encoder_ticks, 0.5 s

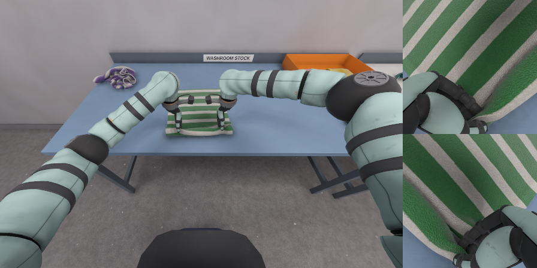R joints 103 39 -96 73 125 -84 73, 565 -87 835, -57 -4 -82, 82 5 -57, 6, tips 13 29 104, 18 47 105, 3 49 105. L joints 71 29 -39 78 106 -133 100, 555 97 835, -57 -4 -82, -82 -5 57, 9, tips 13 -28 105, 18 -50 106, 4 -49 105. Torso joints 173. Base. Head 0 40. Camera 191 0 1280, 60 0 -80, 0 -100 0
3221,2494,958,2877,3470,1097,2880,6,13,29,104,18,47,105,3,49,105,2859,2380,1607,2931,3250,532,3191,9,13,-28,105,18,-50,106,4,-49,105,173,0,0,2048,2048,2505

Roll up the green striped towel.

3191,2354,978,2565,3694,864,2788,5,12,30,105,18,47,105,3,49,105,2945,2319,1587,2667,3387,468,3126,7,13,-29,104,18,-49,105,4,-49,105,173,0,0,2048,2046,2505
